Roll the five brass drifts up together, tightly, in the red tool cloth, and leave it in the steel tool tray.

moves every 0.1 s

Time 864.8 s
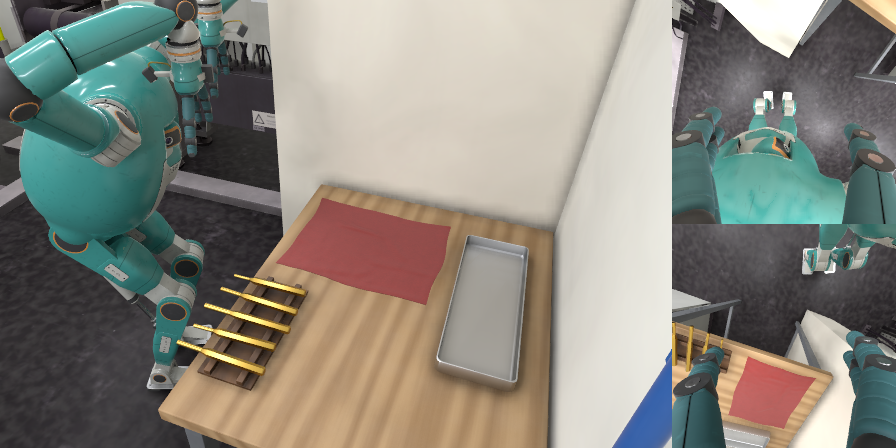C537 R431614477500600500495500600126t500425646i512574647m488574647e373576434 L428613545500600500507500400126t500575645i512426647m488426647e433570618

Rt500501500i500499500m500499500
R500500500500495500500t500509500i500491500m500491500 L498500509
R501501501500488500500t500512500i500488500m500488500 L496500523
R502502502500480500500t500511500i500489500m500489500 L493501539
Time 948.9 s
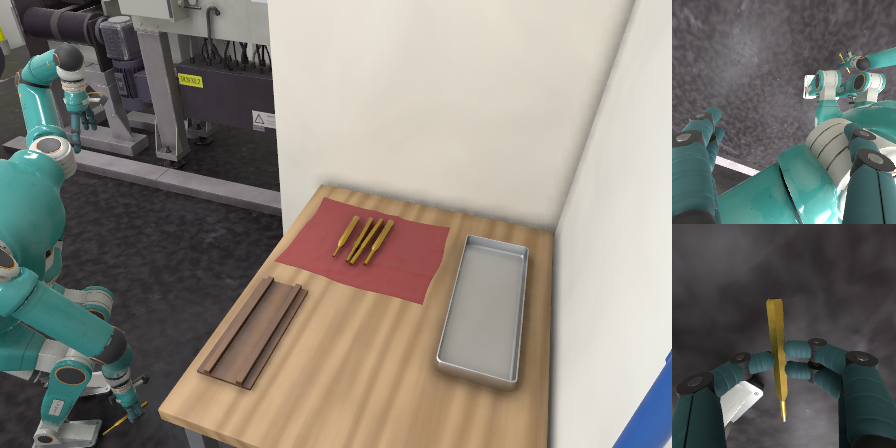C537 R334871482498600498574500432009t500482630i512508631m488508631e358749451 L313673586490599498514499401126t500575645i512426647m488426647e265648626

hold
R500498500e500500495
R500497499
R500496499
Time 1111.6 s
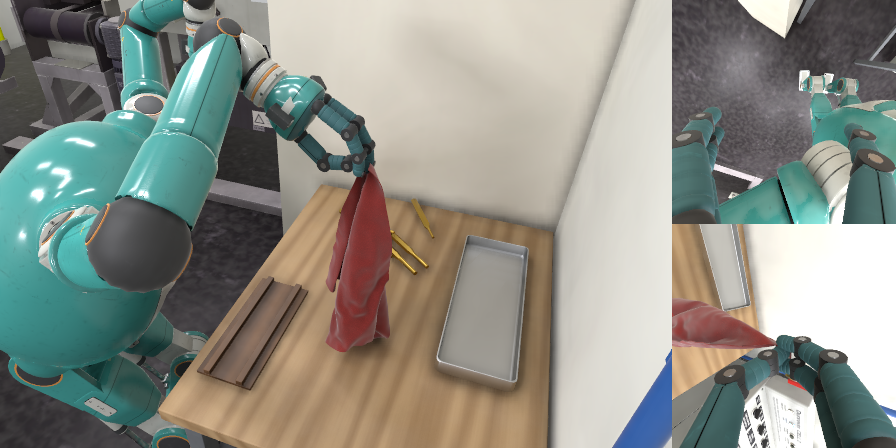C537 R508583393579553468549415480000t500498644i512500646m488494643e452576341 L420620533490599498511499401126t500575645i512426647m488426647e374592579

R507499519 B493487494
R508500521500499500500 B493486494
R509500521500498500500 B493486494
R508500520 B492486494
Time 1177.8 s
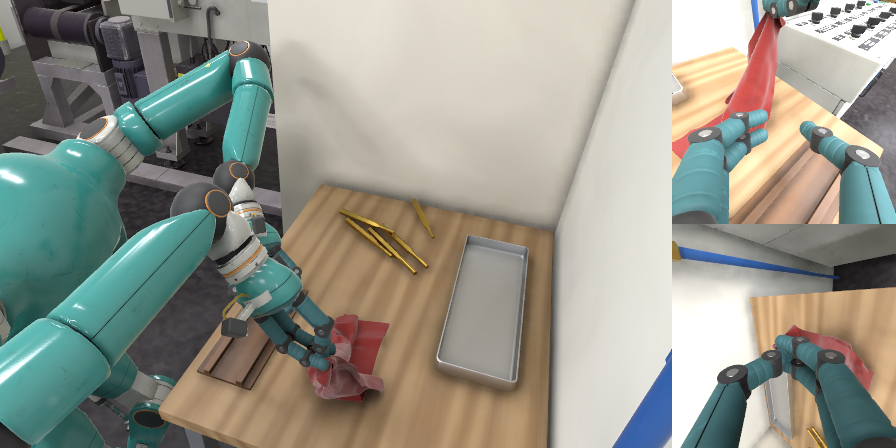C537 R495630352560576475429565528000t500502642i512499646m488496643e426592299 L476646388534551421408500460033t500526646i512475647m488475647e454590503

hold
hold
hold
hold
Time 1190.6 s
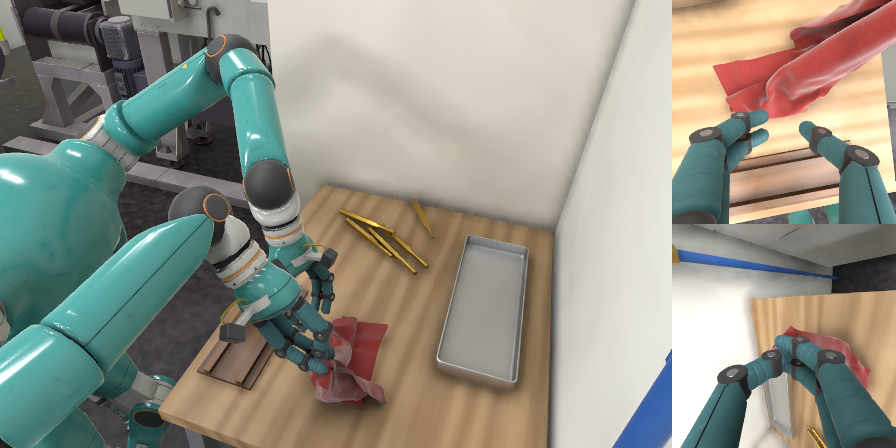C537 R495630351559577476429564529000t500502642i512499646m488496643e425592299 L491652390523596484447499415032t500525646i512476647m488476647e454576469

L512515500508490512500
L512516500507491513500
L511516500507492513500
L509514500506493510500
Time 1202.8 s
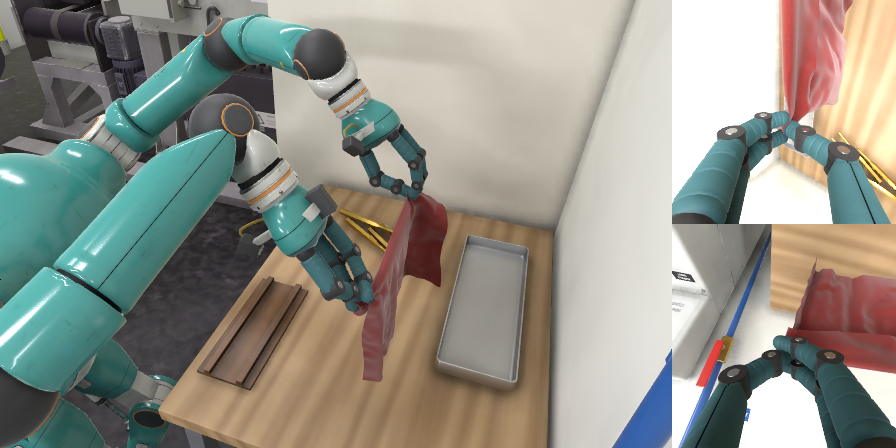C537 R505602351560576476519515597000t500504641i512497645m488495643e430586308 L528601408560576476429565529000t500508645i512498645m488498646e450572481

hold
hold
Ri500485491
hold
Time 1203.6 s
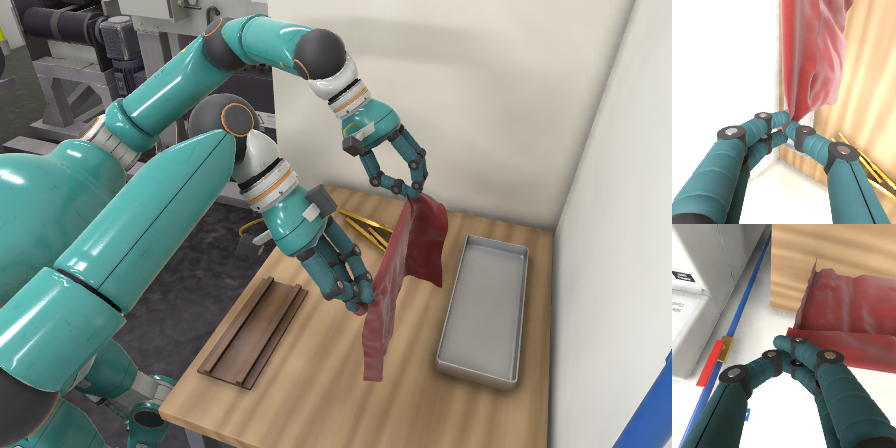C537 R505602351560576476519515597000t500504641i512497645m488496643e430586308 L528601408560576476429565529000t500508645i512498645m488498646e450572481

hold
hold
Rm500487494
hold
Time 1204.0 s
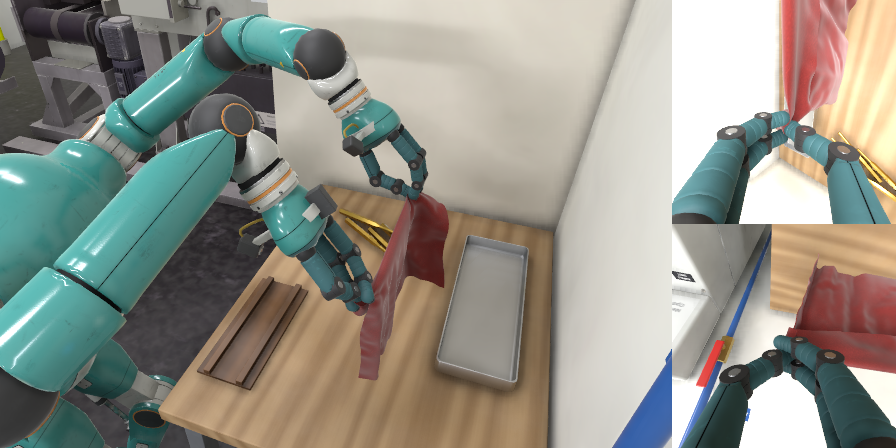C537 R505602351560576476519515597000t500504641i512497645m488496643e430586308 L528601408560576476429565529000t500508645i512498645m488498646e450572481

hold
Rt500515491m500487493
hold
hold
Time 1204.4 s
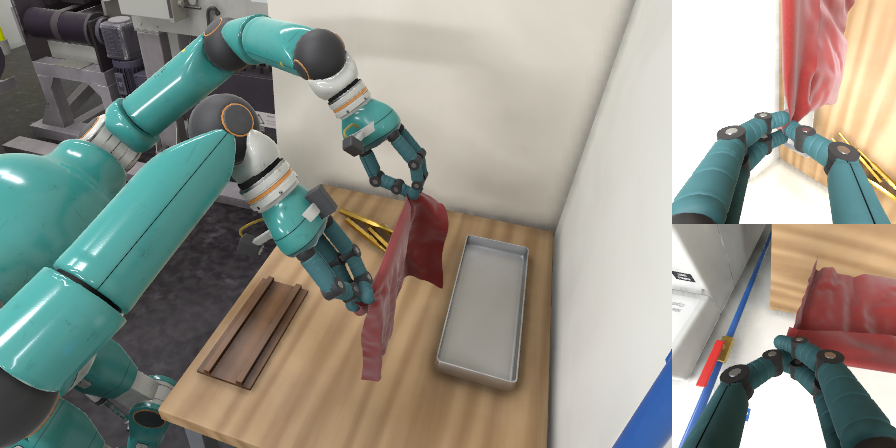C537 R505602351560576476519515597000t500505642i512498646m488495644e430586308 L528601408560576476429565529000t500508645i512498645m488498646e450572481

Rt500515490
hold
hold
hold
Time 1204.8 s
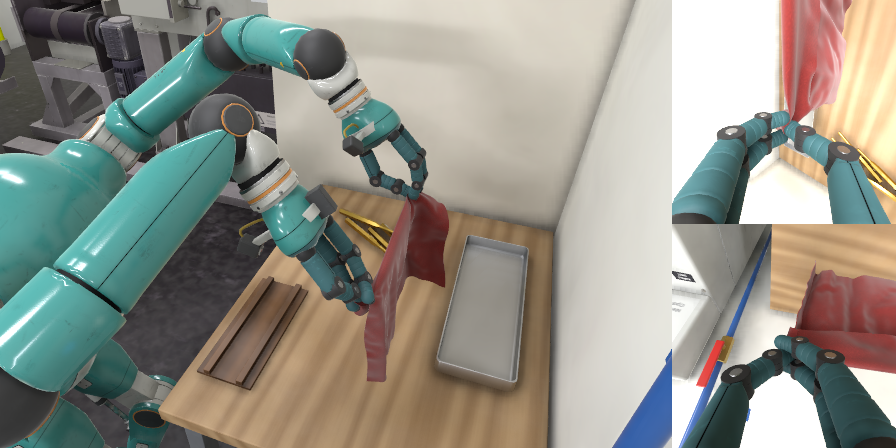C537 R505602351560576476519515597000t500505642i512498646m488495644e430586308 L528601408560576476429565529000t500508645i512498645m488498646e450572481

hold
hold
hold
hold
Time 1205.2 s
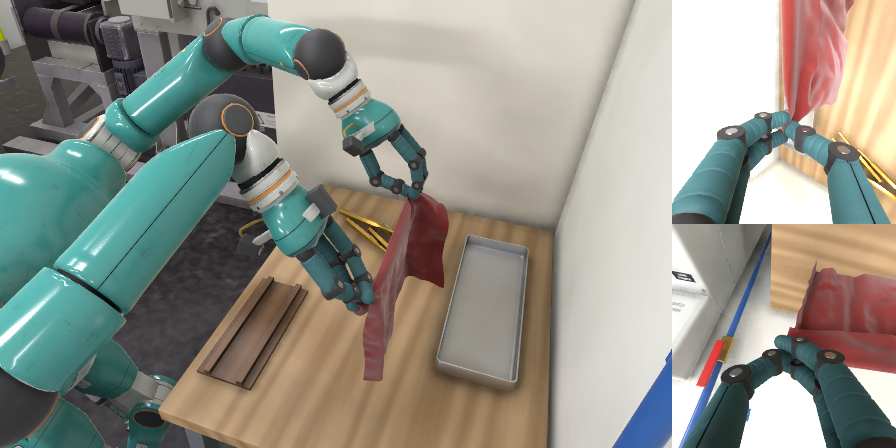C537 R505602351560576476519515597000t500505641i512498646m488495644e430586308 L529601408560576476429565529000t500508645i512498645m488498646e450572481

hold
hold
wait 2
R504503499 L505504502500500500500
R510507500 L510508503
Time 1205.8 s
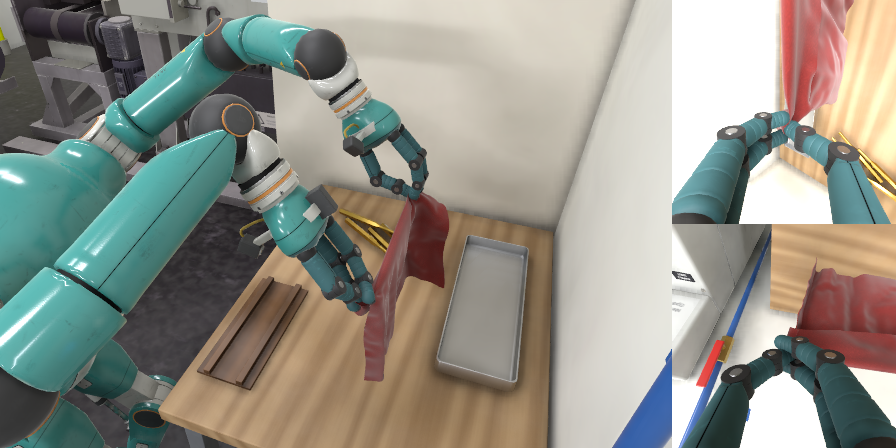C537 R506603351560576476519515597000t500505641i512498646m488495644e431586308 L529602408560576475430565529000t500508645i512498645m488498646e451573481

R516511502499500499500 L516512504499499500500
R519513503 L520513504499499499500
R519514503499500499500 L520515504
R518516503499500499500 L519516503500499499500
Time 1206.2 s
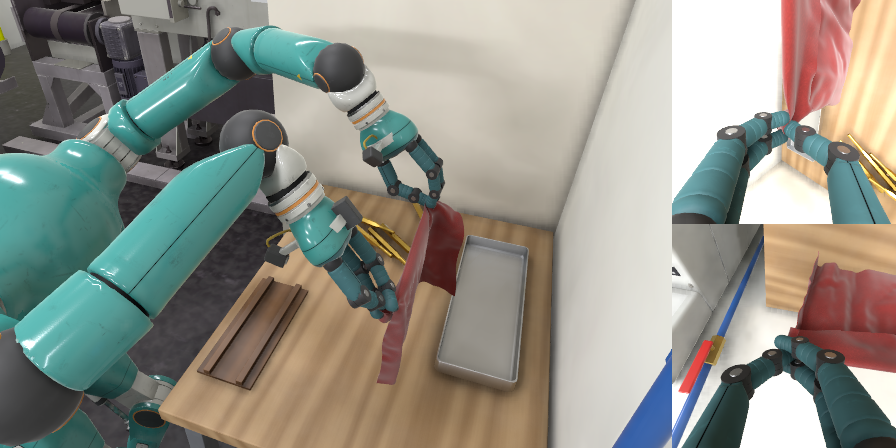C537 R513607352561576476519516597000t500505641i512498646m488495644e435589311 L536606409561575475430566529000t500508645i512498645m488498646e454577480

R516517501499500499500 L516518502
R514518500499500499500 L514519501499500499500
R511519498 L511520500
R509520497 L508519499
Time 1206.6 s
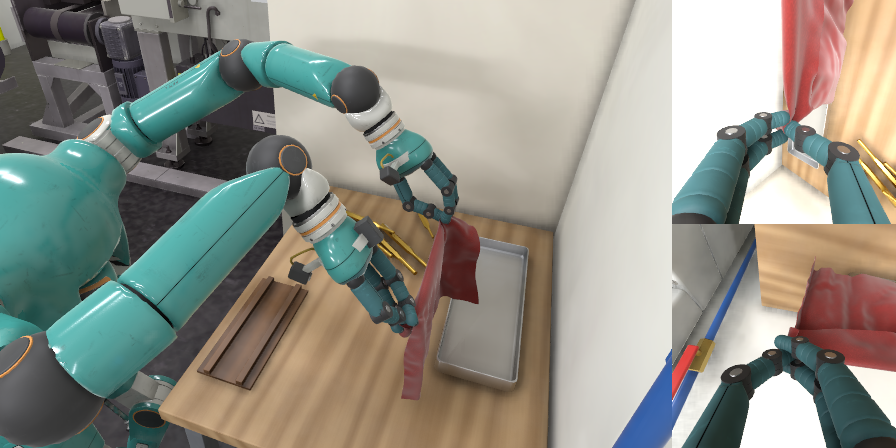C537 R520615353562574475520516597000t500505641i512498646m488495644e437592312 L543615409562574474431567528000t500508645i512498645m488498646e457582479

R506521497e501507497 L506520498
R504521497e500506496 L504521498
R501522498500500502500 L499521500501500502500
R496522501501500503500 L495521502501500503500
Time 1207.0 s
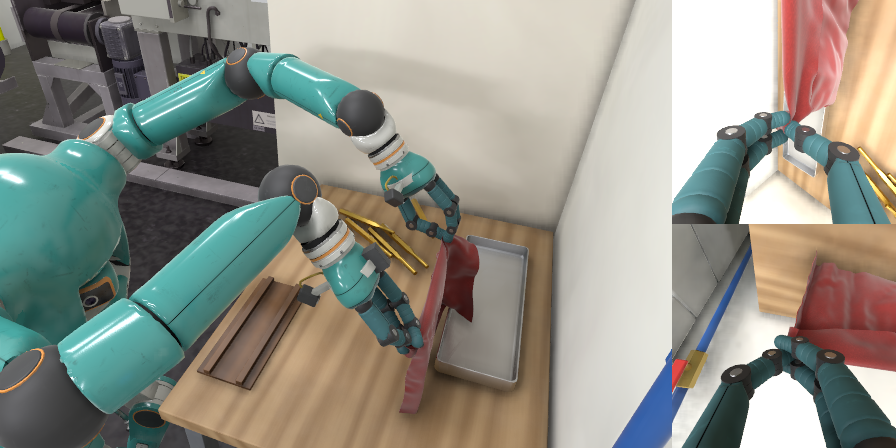C537 R522624352561575475519516597000t500505641i512498646m488495644e438595311 L544624409561575475430566528000t500508645i512498645m488498646e459585478

R490522504502500504500 L490522505502500504500
R486520505502500505500 L486520507502500505500
R483520506502500505500t500514491 L484519507502500505500e497497509
R483520507502500505500i500483490 L483519507502500505500e497497509
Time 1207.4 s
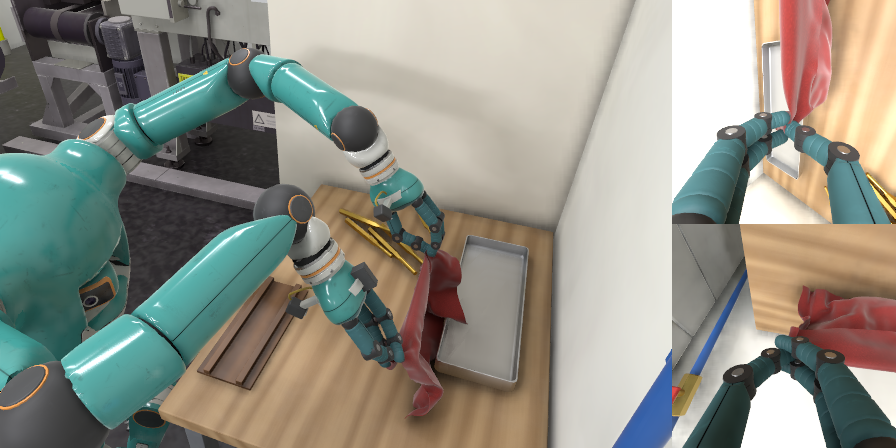C537 R516634355556580477518515597000t500506641i512499646m488495644e438599309 L539633411556580477426560530000t500508645i512498645m488498646e459586482

R483519507502500506500 L483518507502500506500
R483518507502500506500 L483519508503500506500
R483518507502500506500 L482518507503500506500
R482517507503500507500 L481516507503500506500
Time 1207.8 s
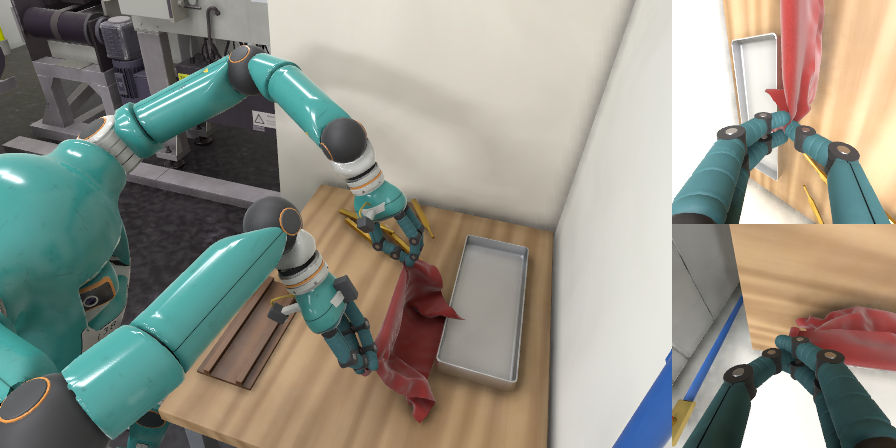C537 R508642358549585480517513598000t500506641i512499647m488495644e438601307 L531642414549585480421553532000t500508645i512498645m488498646e458586486

R481516507503500507500 L481515508502500507500
R481515507503500507500 L481515508502500507500
R481515508503500507500e499502498 L481515508503500507500
R480515508503500507500e499502498 L480515508503500507500
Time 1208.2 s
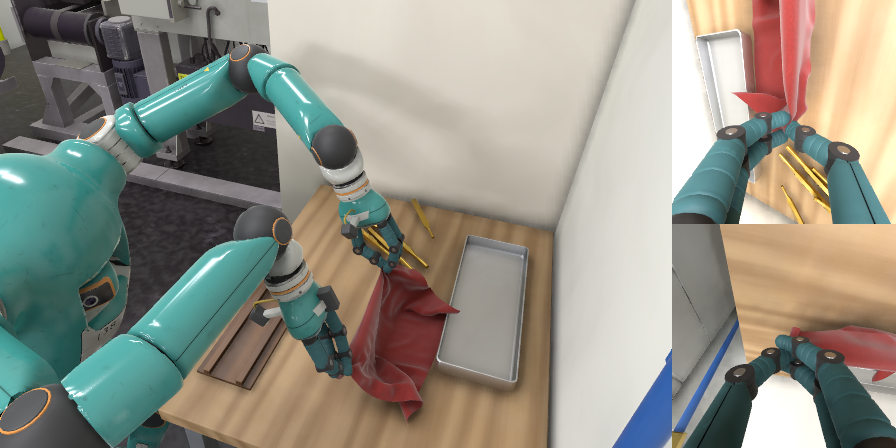C537 R499649361540590484516510598000t500506641i512499647m488495644e437603306 L522648418540590483417544534000t500508645i512498645m488498646e458587489

R480514508503500507500e500503499 L480514508503500507500
R480514508503500507500e500503499 L480514509503500507500
R480515508503500507500 L480515509503500507500
R480515508502500507500 L480514508503500507500
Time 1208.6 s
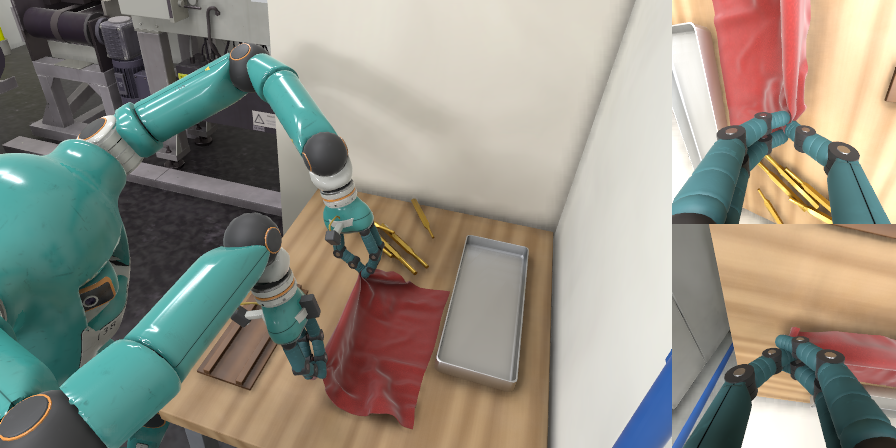C537 R490656365531594488515508599000t500507641i512499647m488495644e437604305 L513655422531594488413533535000t500508645i512498645m488498646e457587492

R481513508502500507500 L481512508503500507500
R482510508503500507500 L482510508503500507500
R485506507503500506500 L485507506502500506500
R488504505502500505500 L489504504502500504500e498497501
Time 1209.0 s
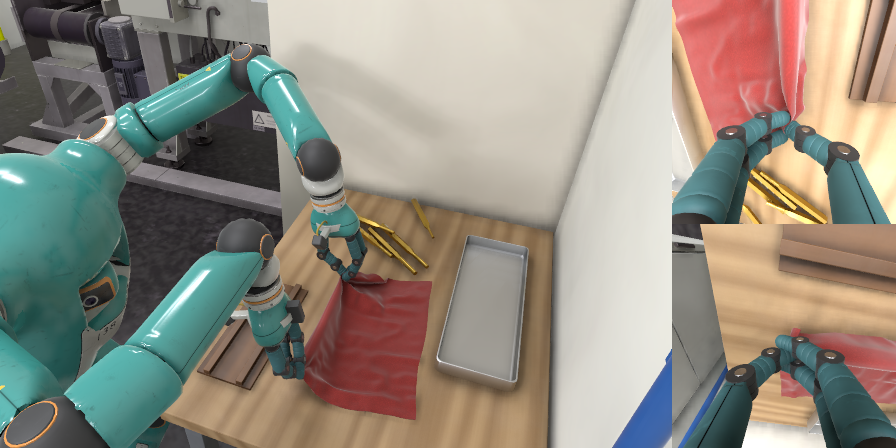C537 R483660368522597491515506599000t500507641i512499647m488495644e438606305 L506659425522597491410524536000t500508645i512498645m488498646e457588494

R494502502 L494502502501500503500
L498500500
R500500500
hold
Ri500482489
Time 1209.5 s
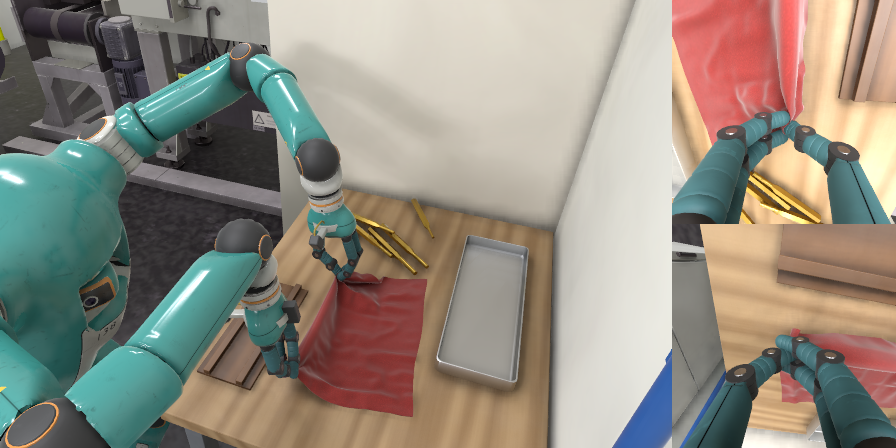C537 R480661369519598492514505599000t500507641i512499647m488495644e438606305 L503660426519598492409520537000t500508645i512498645m488498646e457587494

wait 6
Rt500512492
hold
hold
R502504499 L501503499501500501500
R503509499 L503506499501500503500
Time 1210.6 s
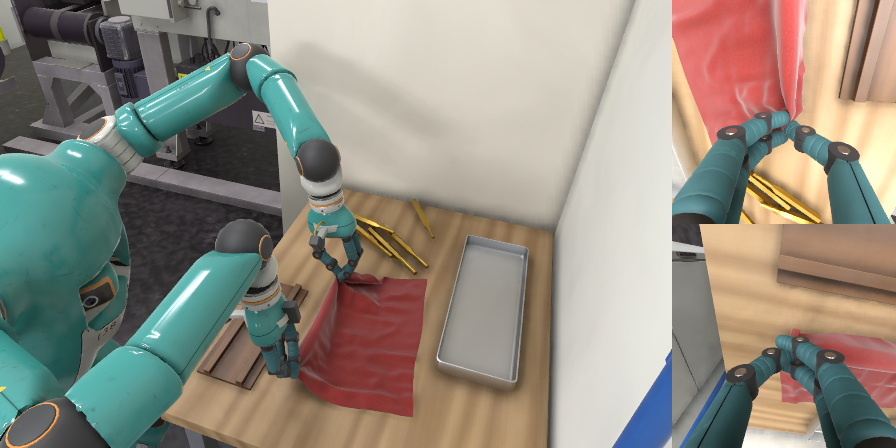C537 R480661369519598492514505599000t500507641i512499647m488495644e438607305 L503660425518598493409520537000t500508645i512498645m488498646e457588493

R505511498500500501500 L505508498501500504500
R506511497501500502500 L506508498502500503500
R506510497 L506508498502500503500
R506510497501500501500 L507507497501500504500
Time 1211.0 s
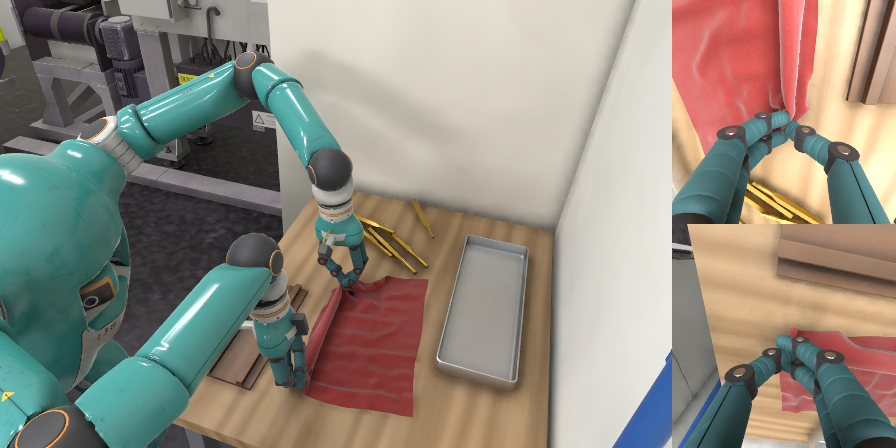C537 R483666368518598493514505599000t500507641i512499647m488495644e438610305 L506664425513599495408514537000t500508645i512498645m488498646e459591489

R504510498 L507506497501500504500
R500509500500500501500 L507507498502500504500
R495505502 L506507498502500504500
R491502504 L505506498502500504500
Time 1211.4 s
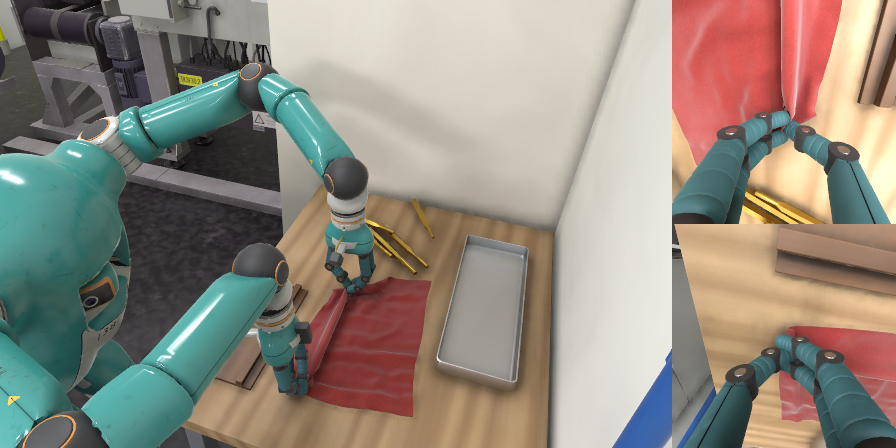C537 R483670368516598493514504599000t500507641i512499647m488495644e439611305 L508667424506600497407507537000t500508645i512498645m488498646e462595484

R488500505 L501506499502501504500
R488500505 L497505501502500505500
R489500505 L495503502
R491500504 L494501503
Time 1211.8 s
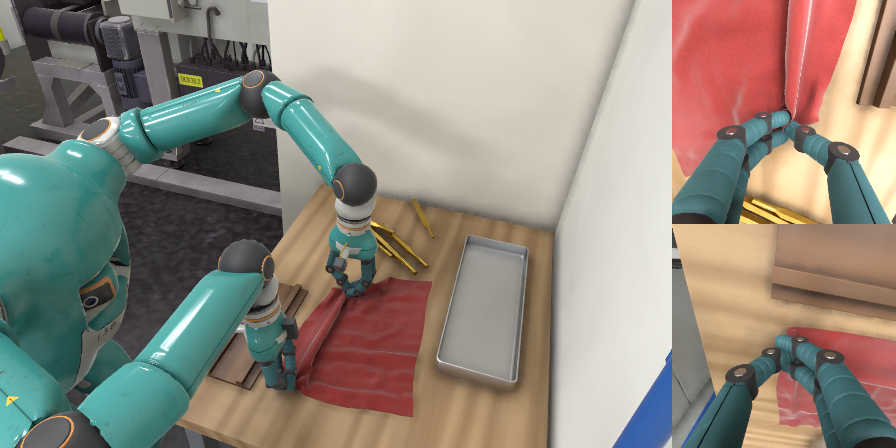C537 R478670370517598493514504599000t500507641i512499647m488495644e439611305 L507669424500600500407500537000t500508645i512498645m488498646e463597482

R495500502
R498500501500500501500
R500500500
Re499497499
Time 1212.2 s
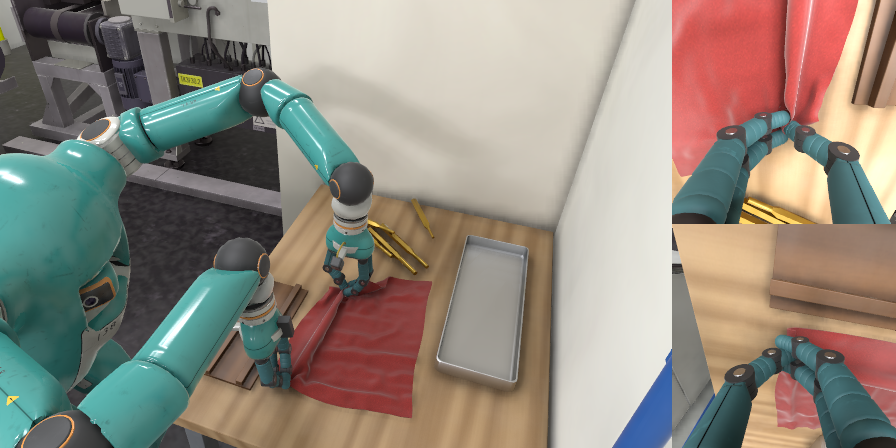C537 R476670371516599493514504599000t500507641i512499647m488495644e439611305 L507669424500600500407500537000t500508645i512498645m488498646e463596483

hold
hold
hold
hold
L500501500
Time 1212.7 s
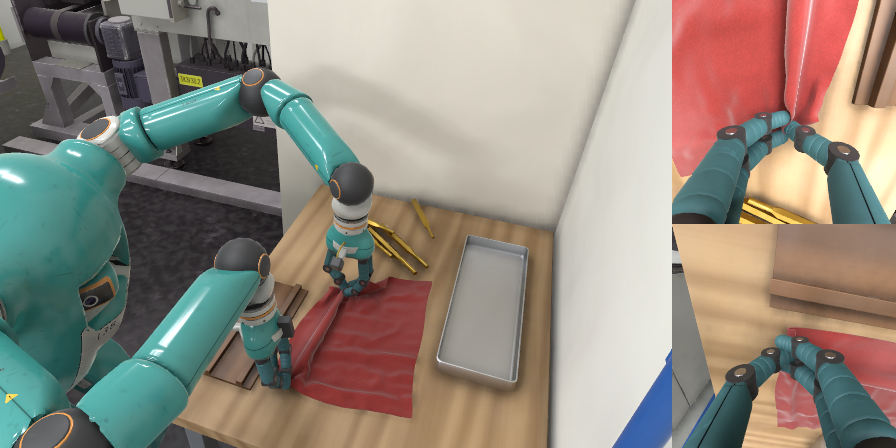C537 R476670371516599493514504599000t500507641i512499647m488495644e439610305 L507669424500600500407500537000t500508645i512498645m488498646e463596483

L501503500
hold
L500503500
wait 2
L500500500
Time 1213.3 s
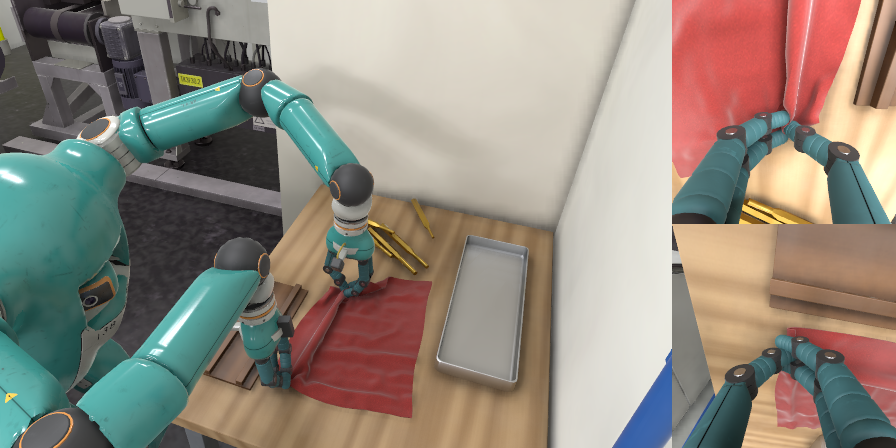C537 R476670371516599493514504599000t500507641i512499647m488495644e439610305 L507669424500600500407500537000t500508645i512498645m488498646e463596483

hold
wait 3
L501502500t500485491i500508495m500509494
Lt500506499i500488501m500489500
L501502500t500523501i500473502m500474501
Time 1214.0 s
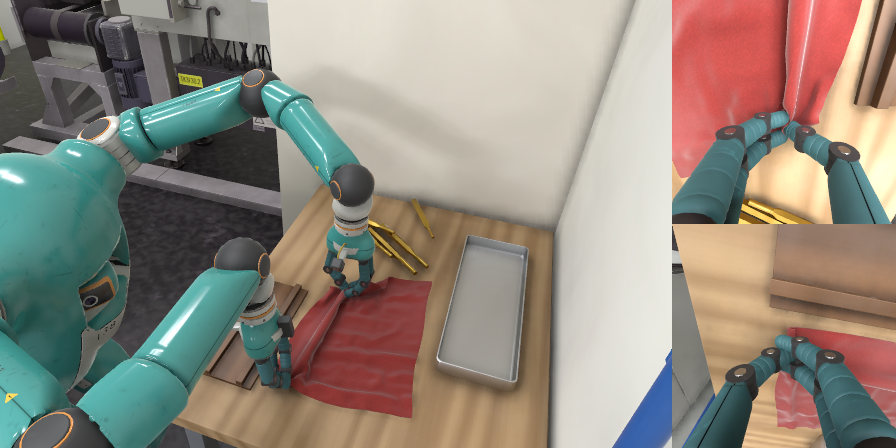C537 R476670371516599493514504599000t500507641i512499647m488495644e439610305 L507670424500600500407500537000t500508644i512496645m488496646e463596483

Lt500529501i500474502m500468501
Li500471501m500469500
Li500473499m500476498
Lt500504500i500476499m500483498
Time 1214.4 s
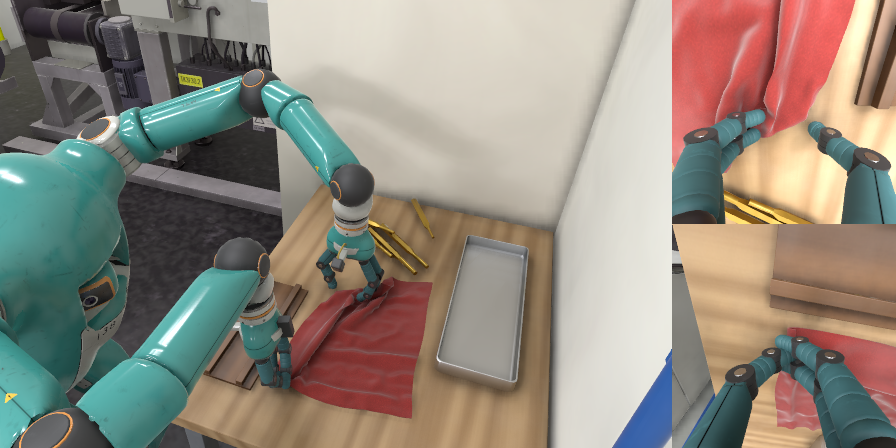C537 R476670371516599493514504599000t500507641i512499647m488495644e439610305 L507670424500600500407501537052t500536645i512468646m488464646e463597483

Li500482499m500495500
Lm500505501
Li500496500m500508501
Lt500499500i500500501m500507501
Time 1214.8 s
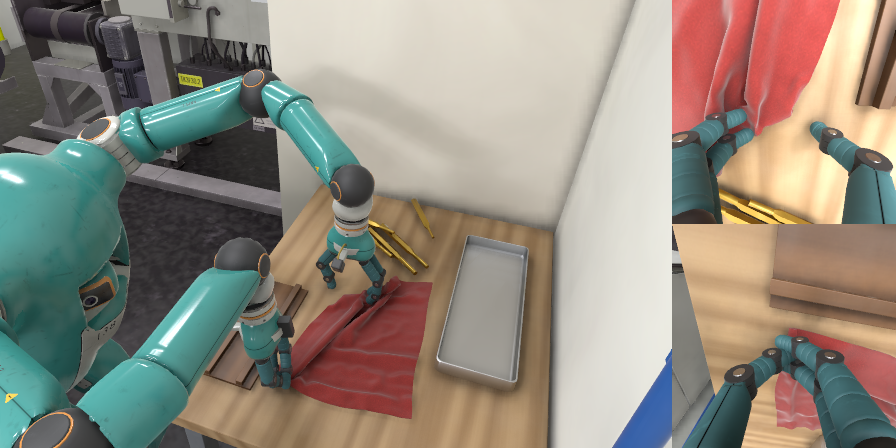C537 R476670371516599493514504599000t500507641i512499646m488495644e439610305 L507670424501600500407501537063t500537645i512453645m488459646e463597483

L501501500i500504501m500505501
Li500506502m500505501
Li500507501
L500501500i500508501
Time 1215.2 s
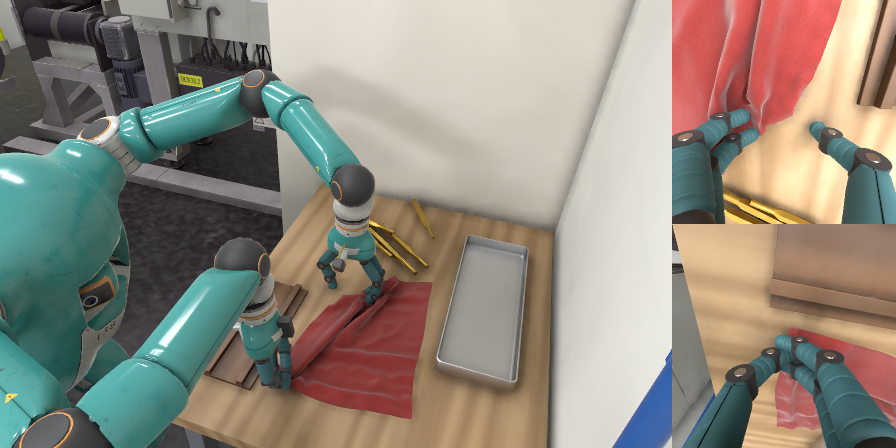C537 R476670371516599493514504599000t500507640i512499646m488495644e439610305 L507670424501600499407501537058t500536645i512457646m488465647e463597482

Li500508501
L500502500i500508501
L500502500m500501499
L500502500i500506500m500499499
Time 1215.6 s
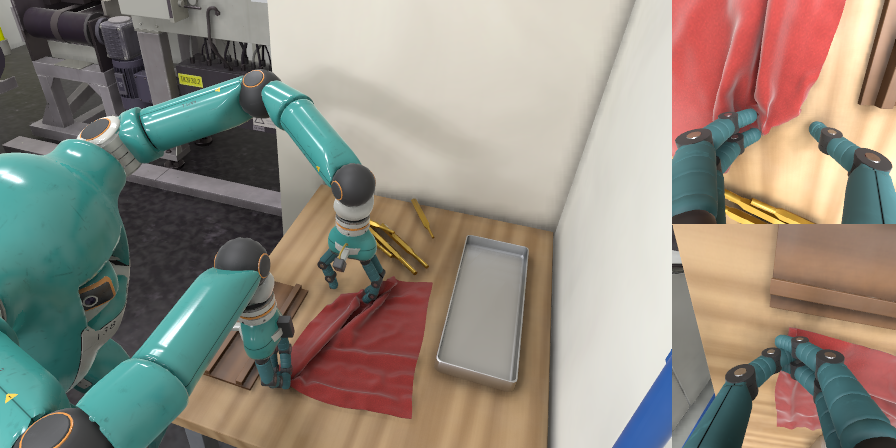C537 R476670371516599493514504599000t500507641i512499646m488495644e439610305 L508670424501600499407501537053t500536645i512464647m488467647e463597482

L500502500i500505500
L500502500m500498500
L500502500
hold
L500502500
hold
Li500501500
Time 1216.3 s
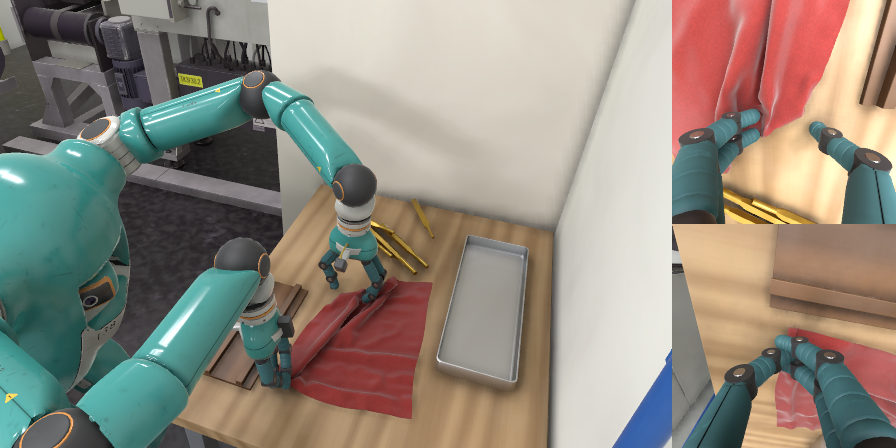C537 R476670371516599493514504599000t500507640i512499646m488495644e439610305 L508670424501600499407501537052t500536645i512467647m488466646e463597482

hold
hold
L500493500i500500501
L500483500i500499500
L500476499m500499500
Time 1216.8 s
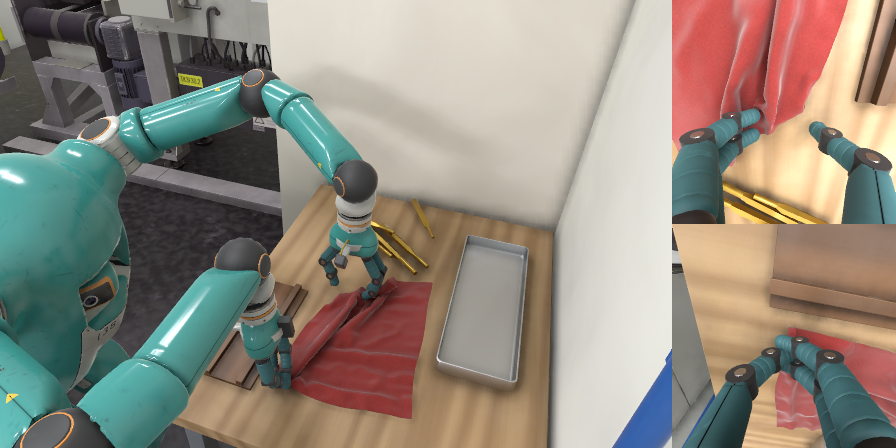C537 R477670371516599493514504599000t500507641i512499646m488495644e439610305 L508666424500600500407500537053t500536645i512467647m488466646e463596482

L499475500
L499476500i500499500
L500481500
L501489500
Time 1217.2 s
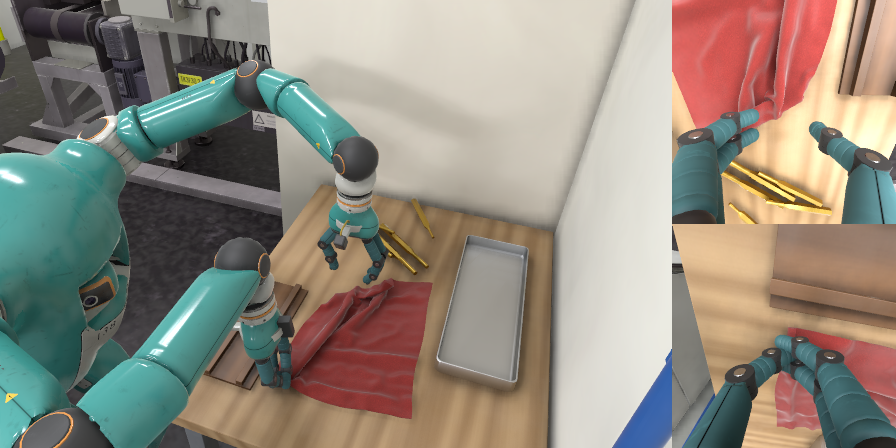C537 R476670371516599493514504599000t500507641i512499646m488495644e439610305 L508656424500600500407500537053t500536645i512466647m488465646e461592482

hold
hold
hold
L497504490t500495500i500505500m500508500
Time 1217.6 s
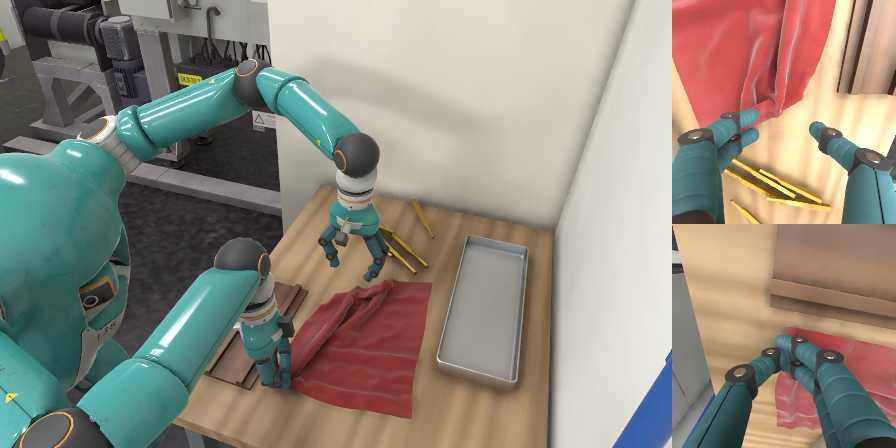C537 R476670371516599493514504599000t500507640i512498646m488495644e439610305 L508655423500600500407500537053t500536645i512466647m488465646e461591482

L495508480m500510500
L494511477t500495500i500505500m500505500e502501482
L495512478t500495500i500505500m500505500
L496513482t500495500i500505500
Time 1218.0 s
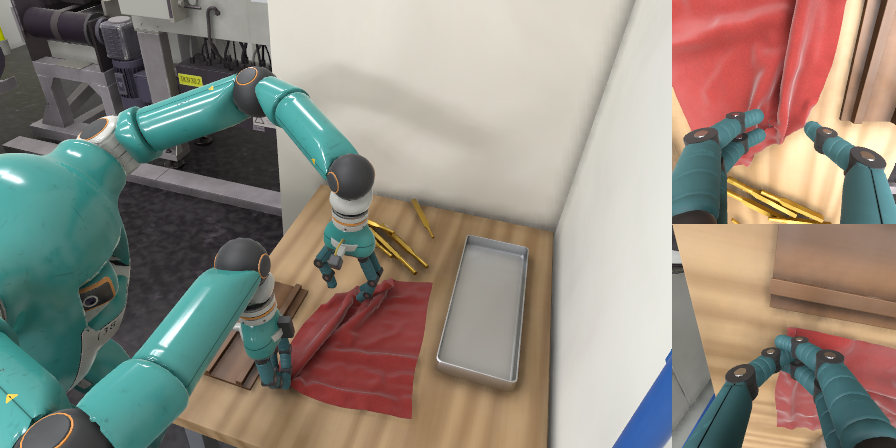C537 R476670371516599493514504599000t500507641i512499646m488495644e439610305 L505660413500600500407500537040t500530646i512471647m488473646e462592474

L497515487t500498500i500502500m500502500
L498516492t500491498i500507499m500507499
L499516497t500497499i500503499m500502499
L500514499t500492498i500506498m500505499
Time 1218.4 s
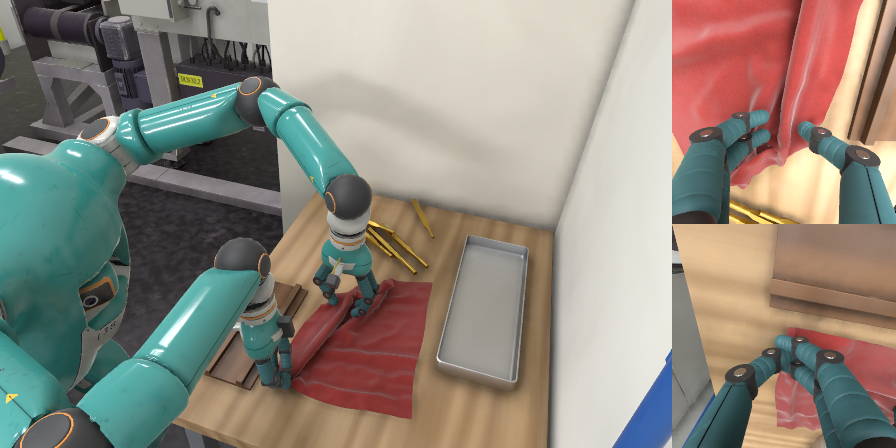C537 R476670371516599493514504599000t500507641i512499646m488495644e439610305 L505667411500600500407500537029t500524644i512477646m488478646e463596471

L500512500t500503501i500499500m500497501
L499507500t500503501m500497501
L500502500i500497501
hold
L500500500
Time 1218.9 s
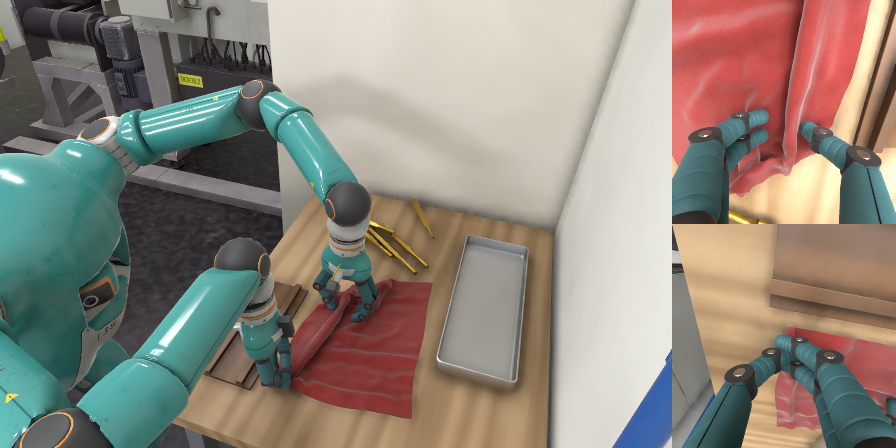C537 R476670371516599493514504599000t500507641i512498646m488495644e439610305 L505670411500600500407500537033t500526645i512476646m488475647e464598471

Lt500496500i500503500m500504500
L500501500i500504500m500505500
L500502500t500496500i500504500
L500502500t500496500i500504500m500505500
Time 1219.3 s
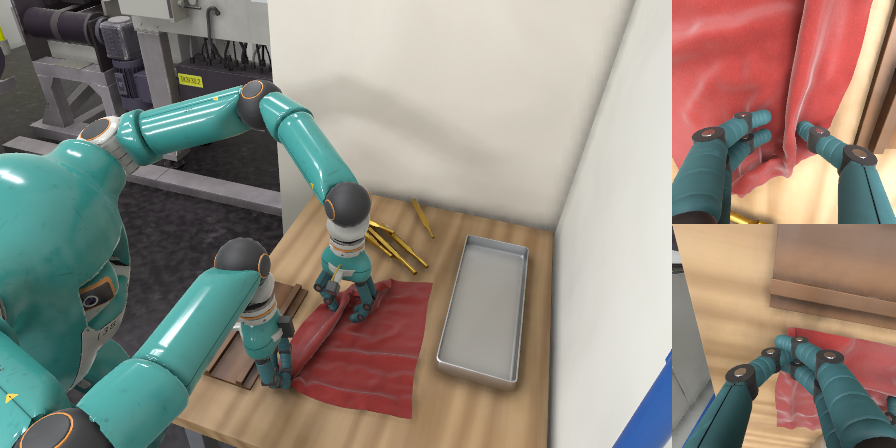C537 R476670371516599493514504599000t500507641i512499646m488495644e439610305 L505670411500600500407500537026t500522645i512479646m488479646e464598472

L500502500t500496500i500504500m500505500
Lt500496500i500504500
Lt500496500i500504500m500504500
Lt500496500i500504500m500504500
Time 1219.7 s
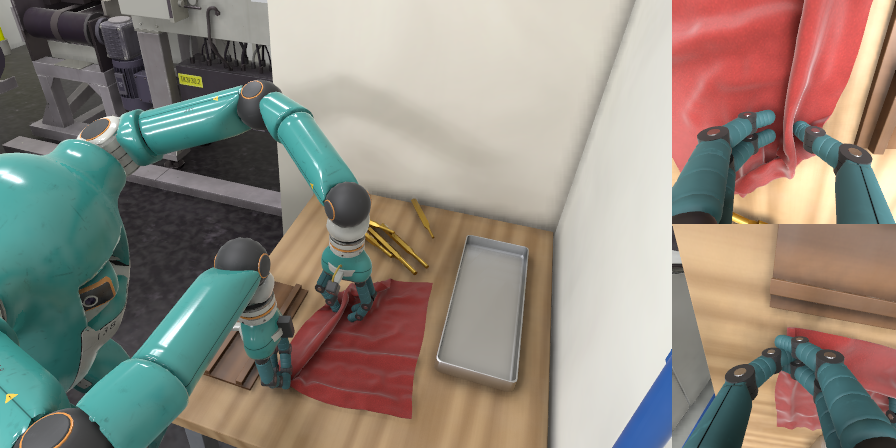C537 R476670371516599493514504599000t500507641i512499646m488495644e439610305 L505670411500600500407501537018t500518645i512483646m488484646e464598472

Lt500496500i500504500m500504500
Lt500496500i500504500m500504500
Lt500496500i500504500m500504500
Lt500496500i500504500m500504500
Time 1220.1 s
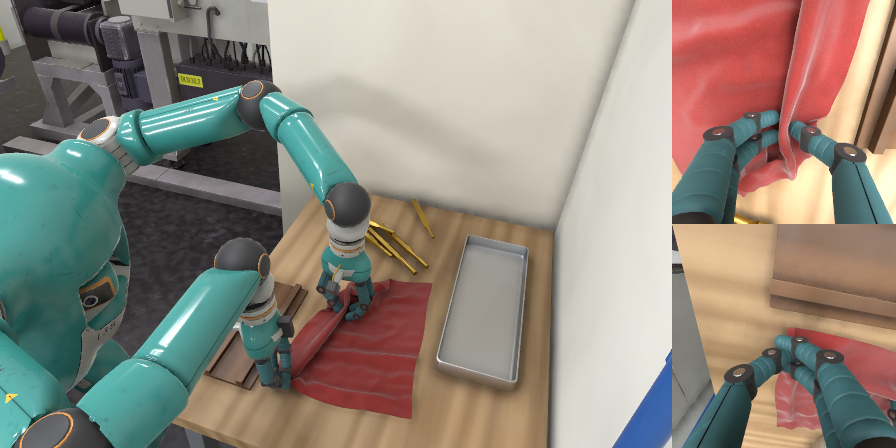C537 R476670371516599493514504599000t500507641i512498646m488495644e439610305 L505670411500600500407500537008t500513645i512487646m488488646e464598472

Lt500496500i500504500m500504500
Lt500496500i500504500m500504500
Lt500496500i500504500m500504500
Lt500496500i500504500m500504500
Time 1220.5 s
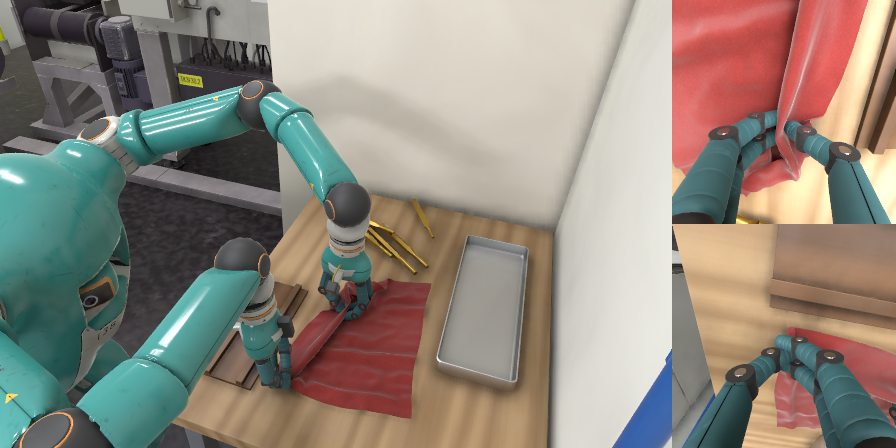C537 R476670371516599493514504599000t500507641i512498646m488495644e439610305 L505670411500600500407501537000t500508645i512491646m488493646e464598472

Lt500496500i500504500m500504500
Lt500496500i500504500m500504500
Lt500496500i500505500m500505500
Lt500499500i500505500m500506500
Lt500500499i500506499m500502499
L500502500t500493497i500506498m500506498
Lt500483492i500512494m500512494
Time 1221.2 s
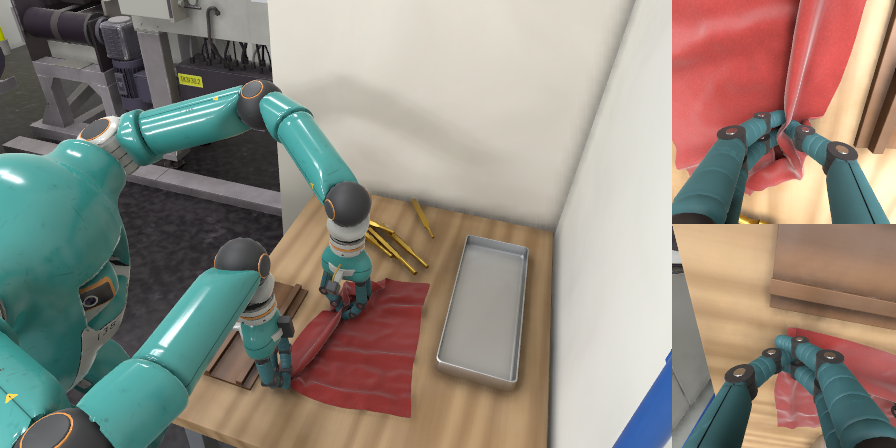C537 R476670371516599493514504599000t500507641i512498646m488495644e439610305 L505670410500600500407501537000t500508646i512496647m488495647e464598471

Lt500475486i500518490m500518490
Lt500474485i500519489m500520489
hold
Lm500519490
hold
hold
hold
L500502501
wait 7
R500496501500500499500 L500496501
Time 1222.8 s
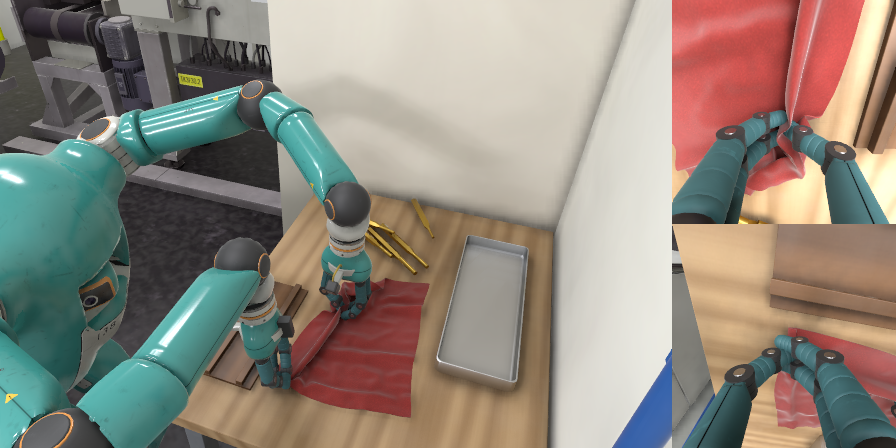C537 R476670371516599493514504599000t500507641i512498646m488495644e439610305 L505670411500600500407500537000t500506645i512495647m488496647e464598472

R501490501 L499490501
R501485501499500498500 L499482501499500498500
R500483502499500497500 L499477502
R500481503499500497500 L499475503500501498500
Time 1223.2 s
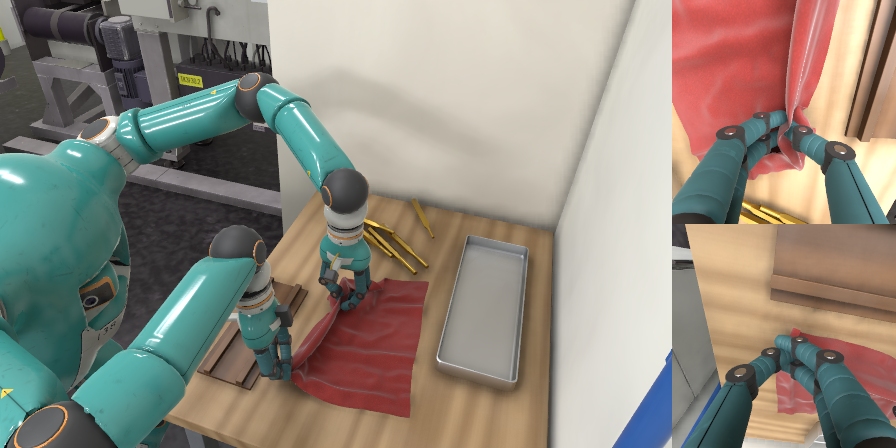C537 R477664371519598492514505599000t500507641i512498646m488495644e438608306 L504663411502600499407502537000t500506645i512495647m488496647e463594473

R501479503499500498500 L499475502499501498500
R501479504499500498500e494469505 L499475503499500498500
R501479504499500497500e491460507 L499475504499500498500
R501478504499500497500e492468507 L499475505499500498500
